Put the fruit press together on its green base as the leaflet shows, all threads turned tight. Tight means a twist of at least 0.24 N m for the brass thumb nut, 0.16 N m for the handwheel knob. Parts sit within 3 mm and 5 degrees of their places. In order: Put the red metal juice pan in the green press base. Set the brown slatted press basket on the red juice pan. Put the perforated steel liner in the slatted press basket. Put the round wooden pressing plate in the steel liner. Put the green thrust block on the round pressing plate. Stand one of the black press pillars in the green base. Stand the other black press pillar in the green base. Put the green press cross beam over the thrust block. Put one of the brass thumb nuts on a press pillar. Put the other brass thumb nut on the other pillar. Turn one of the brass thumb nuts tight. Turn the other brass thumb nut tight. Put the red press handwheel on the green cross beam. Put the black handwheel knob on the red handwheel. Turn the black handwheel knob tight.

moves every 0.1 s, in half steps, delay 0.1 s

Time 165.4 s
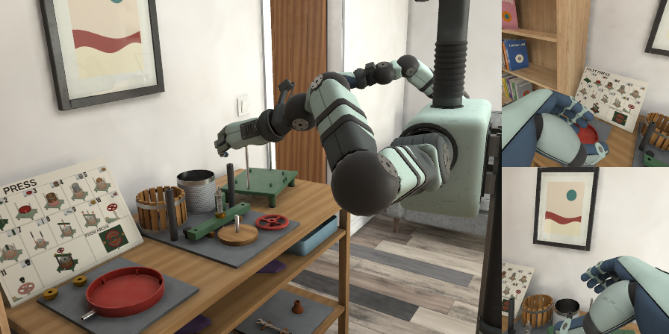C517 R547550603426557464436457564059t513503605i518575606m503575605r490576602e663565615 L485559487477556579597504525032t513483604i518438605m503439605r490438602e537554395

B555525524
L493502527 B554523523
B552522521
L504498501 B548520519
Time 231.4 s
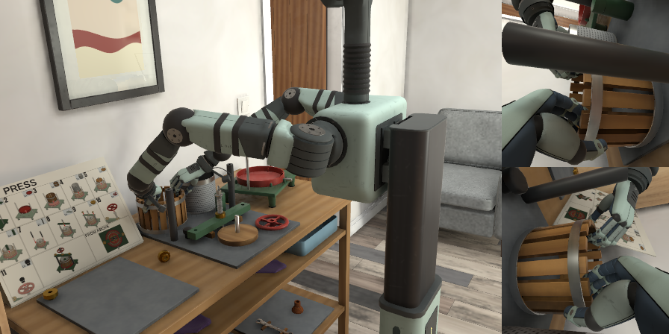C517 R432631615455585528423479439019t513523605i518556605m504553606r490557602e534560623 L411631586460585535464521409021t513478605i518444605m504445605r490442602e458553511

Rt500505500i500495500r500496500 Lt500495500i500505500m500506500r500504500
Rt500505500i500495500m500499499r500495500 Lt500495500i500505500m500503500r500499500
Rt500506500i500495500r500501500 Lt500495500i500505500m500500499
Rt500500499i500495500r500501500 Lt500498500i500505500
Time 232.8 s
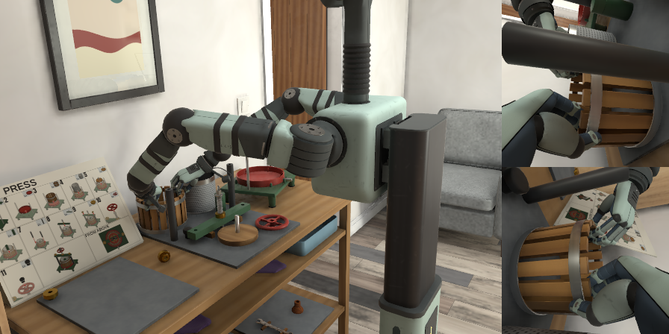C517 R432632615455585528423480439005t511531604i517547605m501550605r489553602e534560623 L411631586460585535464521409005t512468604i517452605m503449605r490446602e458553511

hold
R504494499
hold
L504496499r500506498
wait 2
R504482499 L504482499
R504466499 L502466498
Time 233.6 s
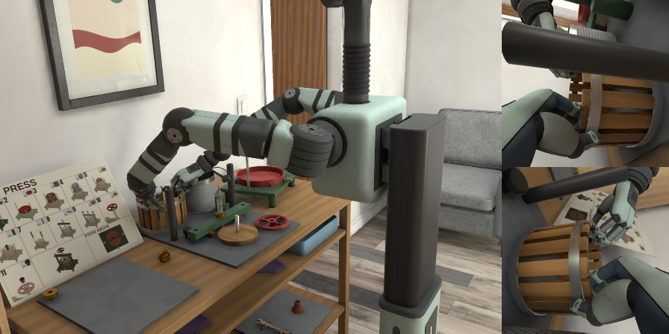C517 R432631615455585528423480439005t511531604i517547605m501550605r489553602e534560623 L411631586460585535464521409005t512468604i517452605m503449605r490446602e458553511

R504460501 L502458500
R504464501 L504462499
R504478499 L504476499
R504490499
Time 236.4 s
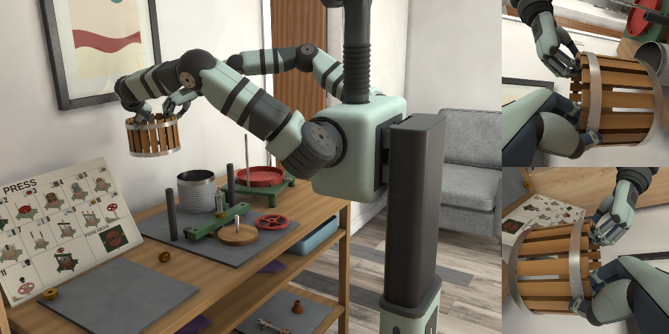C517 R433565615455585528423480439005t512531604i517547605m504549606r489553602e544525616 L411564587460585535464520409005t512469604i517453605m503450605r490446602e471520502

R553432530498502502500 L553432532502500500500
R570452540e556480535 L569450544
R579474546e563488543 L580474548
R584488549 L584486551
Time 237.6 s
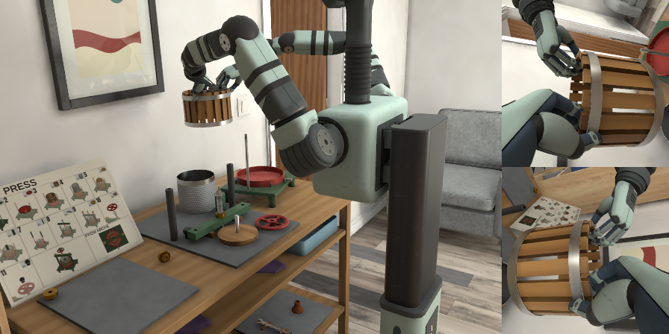C517 R476551642455584529422478441005t512531604i517547605m504549606r489553602e585517632 L454551614460585535463520409005t512469604i517454605m503450605r490447602e494504513

Rt508536479r501494498 L499498496
hold
hold
B499494505
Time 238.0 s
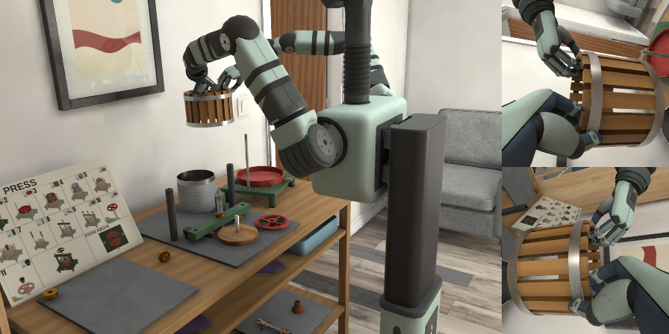C517 R476551642455585529422479441005t512531604i517547605m504549606r490553602e587517632 L454551614461585535463520409005t512470604i518454605m502450606r489447602e494504514

B498483514
B496470524
B495460531
B494452536
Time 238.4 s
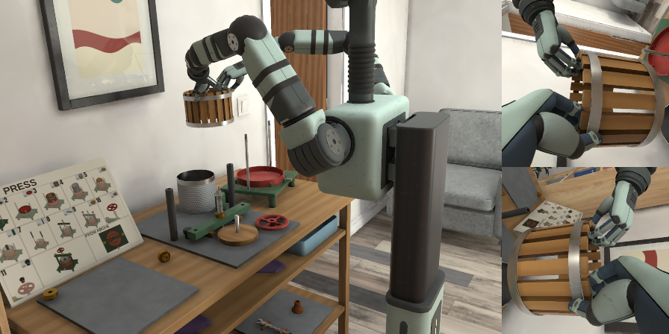C517 R476551642454585527425479437005t512531604i517547605m504549606r490553602e587517637 L455551613459585534468521408005t512470604i518454605m502450606r489447602e500504515

B494448540
B494446542
B494447542
B494452538
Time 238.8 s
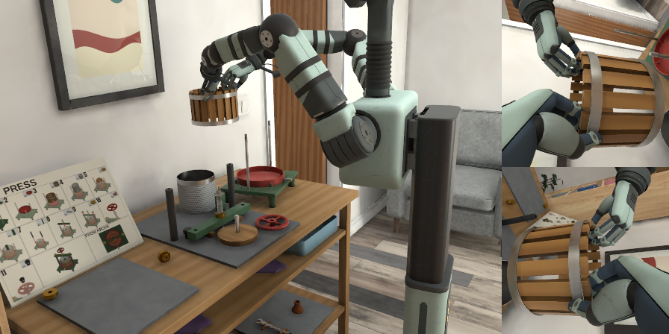C517 R479551648451585521433479428005t512531604i517547605m504549606r490553602e589517655 L462551617455585528479520404005t512470604i518454605m502450606r489447602e516504523

B495460532
B496469525
B497480515
B499492506
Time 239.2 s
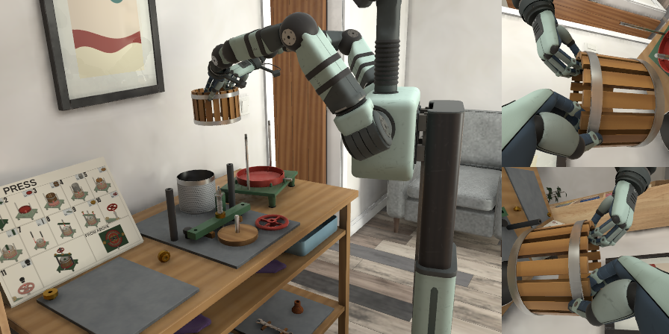C517 R479551652449585516440478423005t512531604i517547605m504549606r490553602e587517668 L465551619453585524487520403005t512470604i518454605m502450606r489447602e528504530

hold
hold
hold
hold
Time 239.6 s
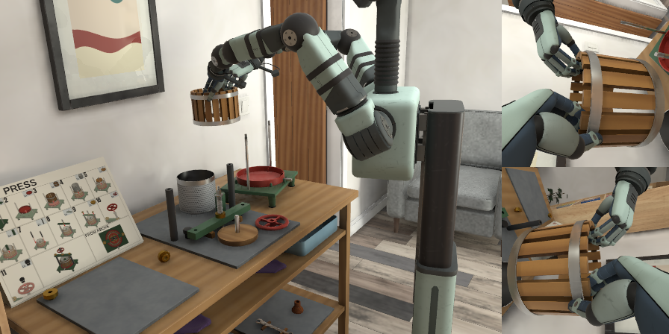C517 R478551651449585516440479423005t512531604i517547605m504549606r490553602e587517670 L464551617453585524488520403005t512470604i518454605m502450606r489447602e529504531

hold
hold
hold
hold
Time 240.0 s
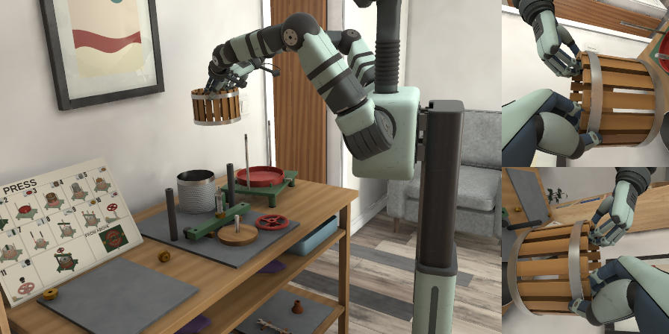C517 R479551652449585516440479423005t512531604i517547605m504549606r490553602e588517670 L465551618452585524488520403005t512470604i518454605m502450606r489447602e530504532

R503498494m500486492 L504498499m502513494r500507497
R523498517 L524498523
R547498543500500500500 L550496550
R565498563 L567496568m500511495r501506498
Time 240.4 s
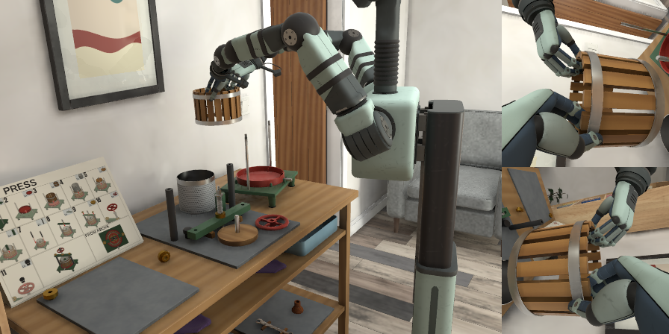C517 R481552654449585516440479423005t512530604i517546605m502549605r490552602e590518671 L467551621453585524488520403005t512470604i518454605m505451606r489447602e531504533

R572498571 L573494575502502500500
R570498568 L574496573
R565498563 L568498570
R562502561 L565502567
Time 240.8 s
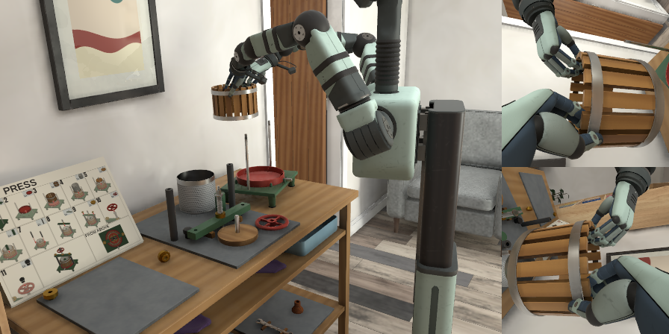C517 R496551670449585516440479423005t512530604i517546605m502549605r490552602e603521677 L482551637452585524487520403005t513470604i518454605m505451606r489447602e537503542

R562510561e543530520 L565508567e514514545
R559528556e538548527 L563526563e497520538
R552550549e529562532 L555546555502500498500e481528533
R537572531e520572534 L540568538e474530530
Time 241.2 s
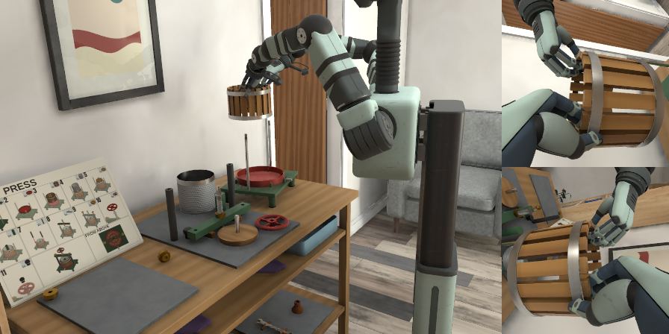C517 R509556684449585516440479423005t512530604i517546605m502549605r490552602e613528681 L494556651453585524487520403005t513470604i518454605m505451606r489447602e541505551

R520586514e510576532 L525584521
R508592500e505572527 L513592507t509464479r500506497e469532525
R505596493e505562519 L508594500e459540521
R504596491e506548513 L507594497e454546520
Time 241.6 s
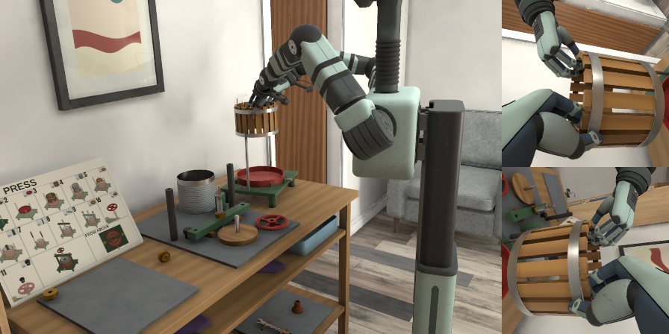C517 R512575689449585516440479423005t512530604i517546605m502549605r490552602e617544688 L498575655453585524488520403005t513470604i518454605m505451606r489447601e536511556

R504594491e502540509 L505592497e455552522
R504596491e500534508 L507594497e451558521
R503598493e497530506 L506596499e453564522
R501590492 L504588499e459564521
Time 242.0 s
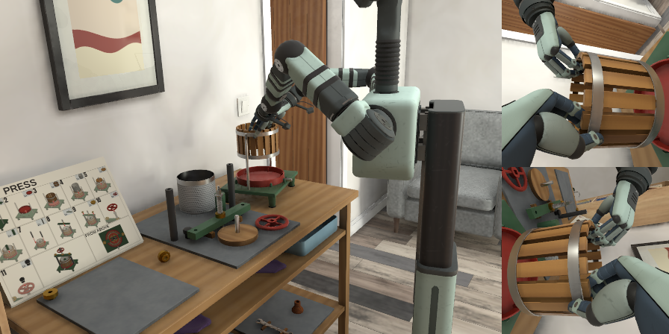C517 R513595689450585516440479423005t512530604i517546605m502549605r490552602e619553690 L499595655453585524487520403005t513470604i518454605m505451606r489448601e526520559

R504578491 L504576499e462564515
R504544491 L504542499e474542507
L505512497
hold
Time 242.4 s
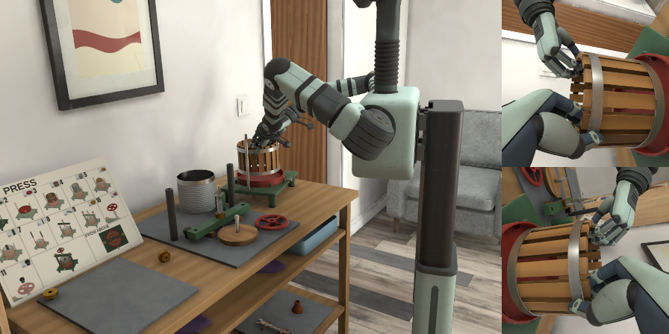C517 R512609689450585516440479423005t512530604i517546605m502549605r490552602e618557691 L498609655453585524487520403005t513470604i518454605m505451606r489448601e519531562

hold
R503512493 L504510499
R505526493500500500500 L506526499
R505534493 L506532501e486534508
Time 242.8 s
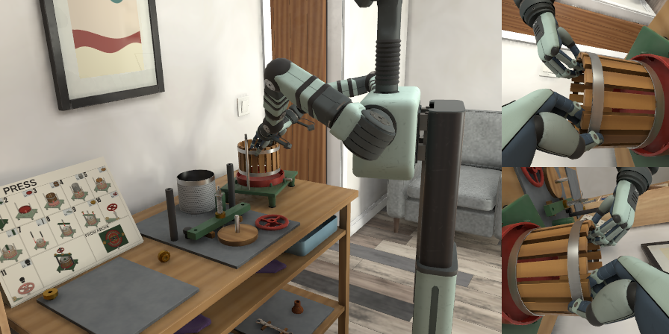C517 R513611688449585516440479423005t512530604i517546605m502549605r490552602e618557691 L499611655453585524487520403005t513470604i518454605m505451606r489448601e518532562

R503532493 L504530501e479540502
R501526492 L502526498e483534503
R502518490 L503518496e491524506
hold
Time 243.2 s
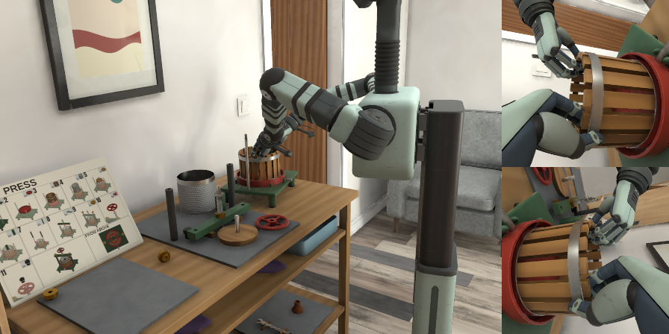C517 R513618689450585517440480423005t512530604i517546605m502549605r490552602e617558691 L499617655453585524487520403005t513470604i518454605m505451606r489448601e515538563

R501502492 L504500499
R501500492m502487493r500496499
hold
Rt506529486i500485493m502490495r500497499 L502500500t506471486i499515493m499508496r501504499
Rt502511497i500495498m500496499r500499500 Lt502489497i499505498m499503499r500501500
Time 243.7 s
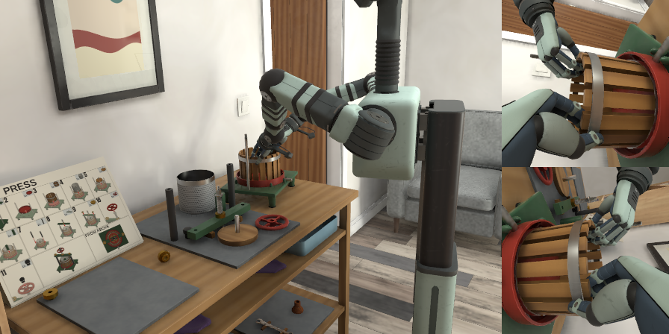C517 R513618688450585517440480423005t512530604i517546605m503549605r489552602e617558691 L499618655453585524487520403005t513470604i518454605m505451606r489448601e515539563

Rt500499500i501500500m499500500r501500500 Lt501500500i501500500m501500500r500499500
Ri501501500m499501500r500501500 Lt502500500i504499500m501499500
Lt502500499i502499500m501499500r500499500
R503502496t501501500i500501500m500502500r500502500 Lt501499499i501499500m500498500r500498500
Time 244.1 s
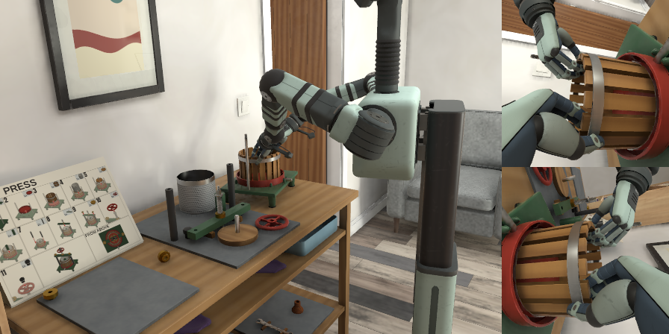C517 R513618688449585516440479423009t511526605i517547605m502549606r490553602e617558691 L499618655453585525487521403009t512474605i517453605m505451606r489447601e515539563

Rt501499499i500503500m500504500r500504500 Lt501501499i500497500m500496500r500496500
Rt502496499i500507500m500507500r500507500 Lt502504499i500493500m500493499r500493500
Rt502492499i501511500m500509500r500510500 Lt502508500i500490501m499491500r500490501
Rt501490500i501512501m501510500r500511500 Lt501510500i500488501m499490500r500488501
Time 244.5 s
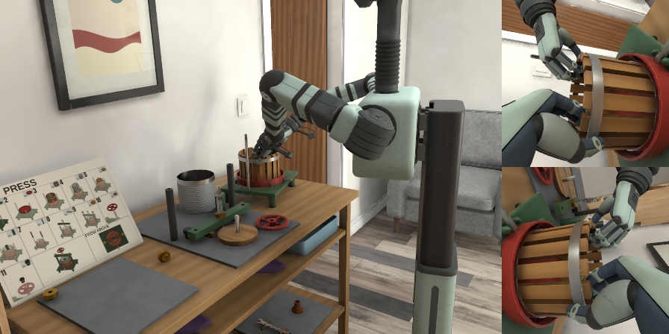C517 R513619688449585516440479423013t511525605i516549605m502552605r489556602e617558691 L499618655453585525487521403013t512475604i518451605m505448606r489444601e515539563

Ri501510501m501508500r500508500 Li500490500m499492500
Rm501504500r500504500 Lt499504500m499496500r501495500
Rr500501500 Lr501499500
Rr500498500 Lr500501500
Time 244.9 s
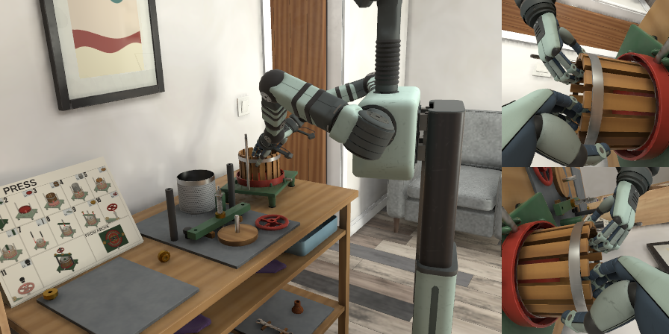C517 R513619688449585516440479423035t512515604i518563606m503563605r489567602e617558691 L499618655453585525487521403035t513485604i518437605m504437605r489431602e515539563

Lr500502500
Rr500497500 Lr500503500
Lr500503500
Lr500503500
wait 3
R501498496 L501500496
R501500494 L499500494
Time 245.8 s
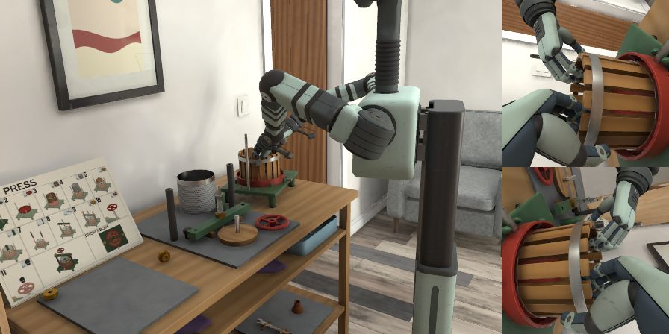C517 R513619688449585516440479423036t512515604i518564606m503564605r489564602e617558691 L499618655453585525487521403037t513485604i518436605m504436605r489436602e515539563

L497500493
hold
hold
hold
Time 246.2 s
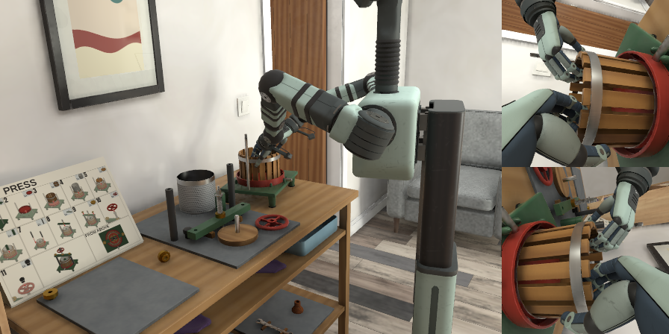C517 R513619688449585516440479423036t512515604i518564606m503564605r489564602e616558691 L499619655453585525487521403037t513485604i518436605m504436605r489436602e515539563

R499460496500500498500 L503462496
R491424492499500496500t500502500i500497500m500498500r500498500 L501426494500502498500t500499500i499501500m500502500r500502500
R470414476497500495500t500505500i500494500m500495500r500495500 L501404482499502496500t500495500i499505500m500505500r500505500
R444424461497498493500m500495500r500495500 L500402465m500505500r500505500
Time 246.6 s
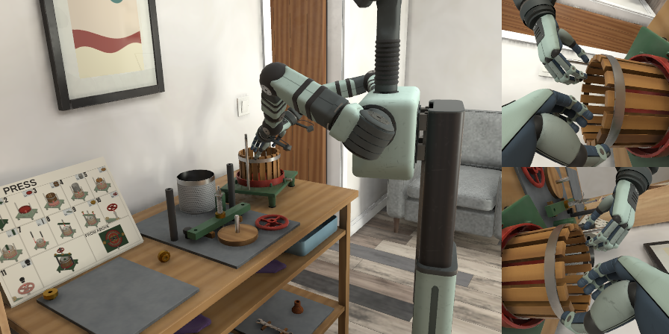C517 R512611687451585516440480423036t512515604i518563606m503563605r489564602e617556691 L499611655454585525486521403036t513485604i518437605m504437605r489436602e516534561

R424440451497498493500t500504500m500496500r500496500 L499410453498502498500t500496500i500505500r500504500
R414456447497500493500t500504499i500496499 L496424444499502496500i500501500e498454436
R411466444497500493500t501512498i500493498m500496499 L486436436499502496500t501486497i500507499m500505499
R411472442497500495500t500501500i500501500m500500499 L469446429499502496500t500499500i500501500m500501500
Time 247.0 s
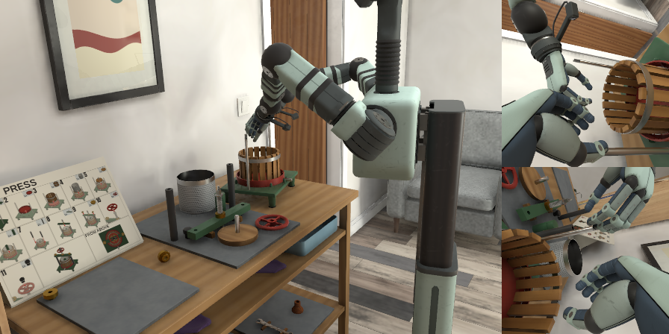C517 R495598677456589513439481423023t513521604i518556605m503558605r489559602e601544688 L499591644457587525486521403026t513480604i517442605m504442605r490441602e517521548

R410480440497500495500m500501500 L447460427497502493500t500494499i500504499m500502499
R409488442497500495500i500504501 L432476430498504491500t499505501i500497500m500498500
R409500442497498495500 L422488440497504493500
R409510442499498496500 L416496447497504493500i500497501
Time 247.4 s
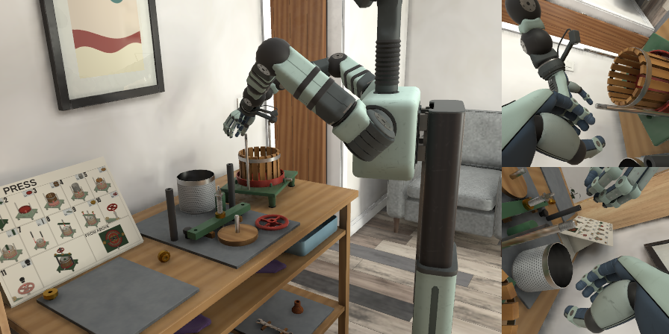C517 R478594666459591511439482423023t512522604i518557605m503558605r489558602e580538681 L489584631461589524485520403018t513475604i517445604m504444605r490442602e513518532

R411522442497500493500 L413504455497504493500
R417530446497500493500 L408510458497504493500
R439542458497500495500 L402516467497502493500
R464546475497500495500 L403522475499502494500
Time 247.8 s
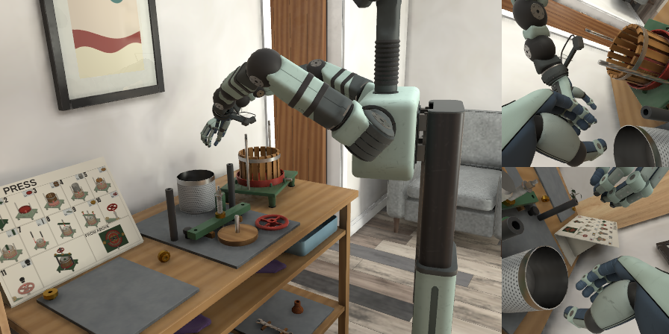C517 R456600652464593508439483423024t512521604i518558605m503558605r489558602e559542669 L467585620467591523483519403024t512479604i517442605m504442605r490442602e508523525

R486528489 L414528492498502498500
L424534504498502498500
R506498501 L431546509
L433562508500500498500
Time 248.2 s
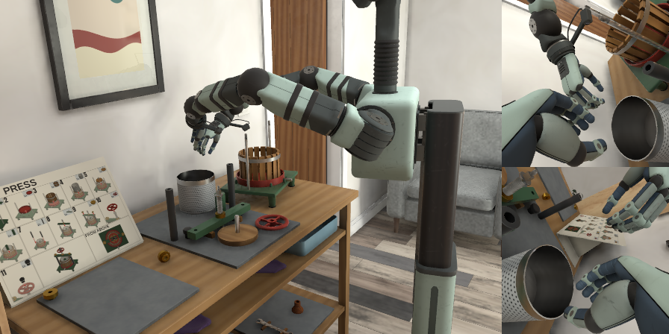C517 R453606650466594507438483423024t512521604i518558605m503558605r489558602e553547665 L448591619471593523482518403024t512479604i517442605m504442605r490442602e502534531

L455568504498502498500
L480564500498502498500
L496538497
L503510496
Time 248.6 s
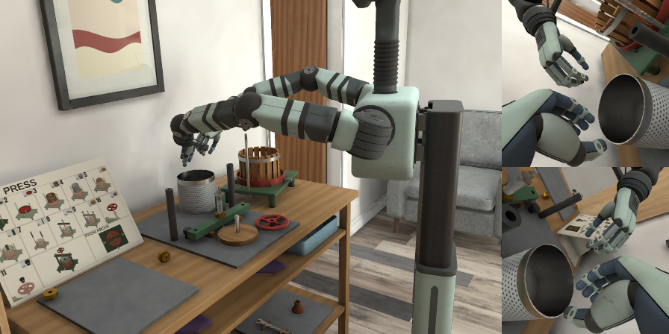C517 R453606650466594507438483423024t512521604i518558605m503558605r489558602e553547665 L439606621473594522481517403024t512479604i517442605m504442605r490442602e499551540

hold
hold
hold
hold
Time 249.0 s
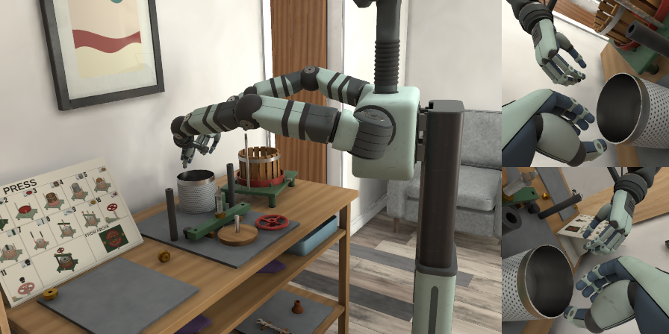C517 R453605650466594507438483423024t512521604i518558605m503558605r489558602e553547665 L439605621473594522481518403024t512479604i517442605m504442605r490442602e498552540

R500500498 L502500498
R502500498 L504500499
hold
hold
hold
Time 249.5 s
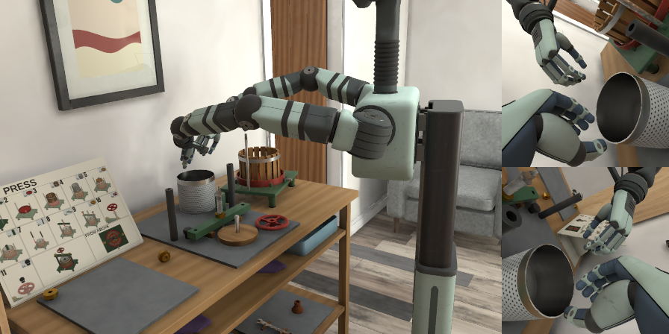C517 R453606650466594507438483423024t512521604i518558605m503558605r489558602e553547665 L439606621473594522481518403024t512479604i517442605m504442605r490442602e499552540

R506520501 L508518500
R507540503 L514536503
R507548503 L514544503
R506542501 L508540501
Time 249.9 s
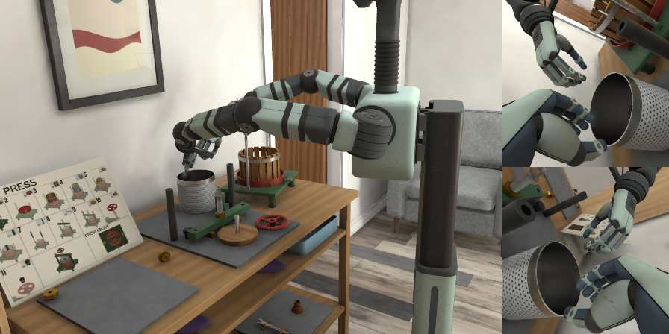C517 R454611651466594507439483423024t512521604i518558605m503558605r489558602e553550666 L440611621473594522481518403024t512479604i517442605m504442605r490442602e498554541

R506540499e492534500 L507540497
R505538497e488536498 L505536497
R502538498e491536496 L505536497
R502534498 L505534497
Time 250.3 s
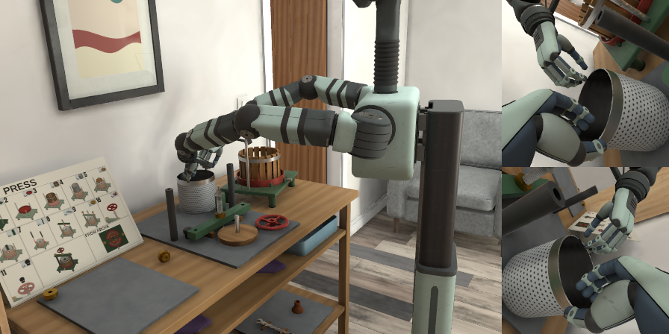C517 R454620651466594507438483423024t512521604i518558605m503558605r489558602e552555667 L440620622473594522481518403024t512479604i517442605m504442605r490442602e498559541

R504522499 L505522497
hold
hold
R503496496t500502500i500498500m500498500r500498500 Lt500499500i500502500m500501500r500502500
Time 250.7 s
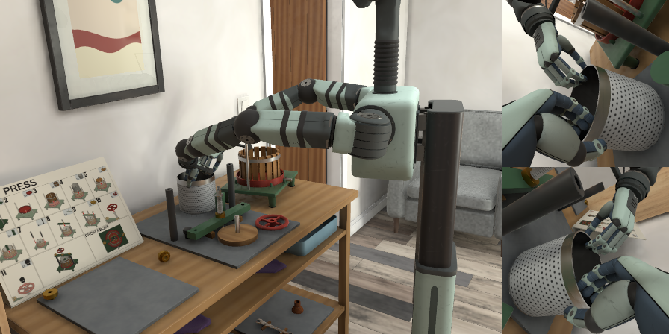C517 R454625651466594507438483423024t512521604i518558605m503558605r489558602e551559667 L440624622473594522481518403024t512479604i517442605m504442605r490442602e498562542

Rt500505500i500494500m500495500r500495500 Lt500496500i500506500m500504500r500505500
Rr500495500 Lr500505500
Rt500504500i500494500m500495500r500495500 Lt500496500i500506500m500504500r500505500
Rt500504500i500494500m500495500r500495500 Lt500497500i500506499m500504500r500505500
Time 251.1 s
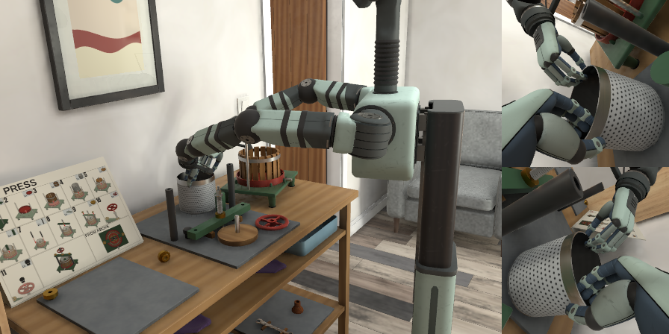C517 R454625651466594507438483423015t512525604i518552606m503553605r489554602e551559667 L441624622473594522481518403016t513475604i517447606m504446605r490446602e498562542

Ri500494500m500495500r500495500 Lt500497500i500506499m500504500r500505500
Rt500504500i500494500m500495500r500495500 Lt500497500i500505500m500504500r500505500
Rt500504500i500494499m500495500r500495500 Lt500496500i500504500m500504500r500505500
Rt500504500i500498499m500495500r500500499 Li500504500m500504500r500501500
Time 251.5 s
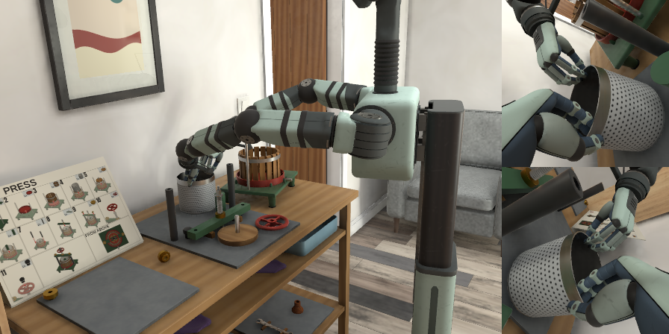C517 R454624651466594507438483423005t513529604i518547606m503548606r489549603e551559667 L441624622473594522481518403007t513472604i517453605m504451605r489452602e498562542

Rt500504500m500499499r500501500 Lt500496500i500501500m500505500
Rt500504500m500501499 Lt500496500m500505500
Rt500504500 Lt500496500m499500500
Rt501506498i499495498m500496499r500498499 Lt500498500i500501499m500501499r500501500
